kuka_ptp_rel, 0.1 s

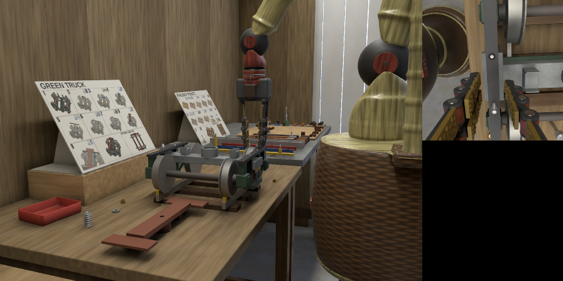R joints 1 -13 40 122 0 31 -90, 371 -5 178, 0 0 -100, 100 0 0, 32. Torso joints 259. Base. Camera 62 1103 364, 37 -92 -16, -93 -37 -1

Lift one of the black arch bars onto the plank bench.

PTP_REL {A1 -0.04, A2 0.46, A3 0.46, A4 -0.17, A5 0.00, A6 -0.73, A7 0.04}
